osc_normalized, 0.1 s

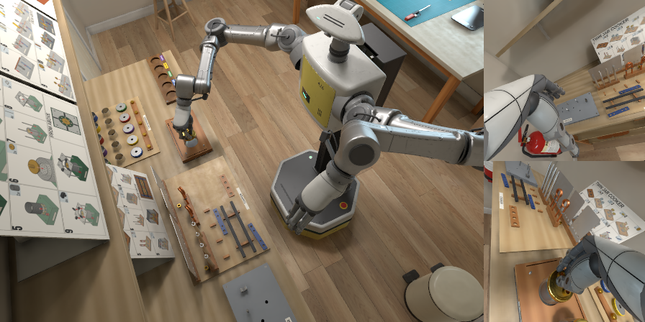R 621 -207 951, -1 0 -100, 70 71 0, 7, tips 16 38 134, 26 61 136, 7 61 135, -11 46 61. L 425 440 1286, 0 -1 -100, -97 -26 0, 104, tips 9 10 133, 25 -112 135, 6 -113 136, -11 -113 131. Base. Camera 652 682 2061, -14 -50 -85, -91 40 -8

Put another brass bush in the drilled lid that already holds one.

[0.000, 0.000, 0.000, 0.000, 0.000, 0.000, 1.00, 0.000, -0.006, 0.001, 0.000, 0.000, 0.000, 0.000, 0.000, 0.000, 0.000, 0.000, 0.000, 0.000, 0.000, 0.000, 0.000, 0.000, 0.000, -1.00, 0.000, 0.000, 0.000, 0.000, 0.000, 0.000, 0.000, 0.000, 0.000, 0.000, 0.000, 0.000, 0.000, 0.000, 0.000]
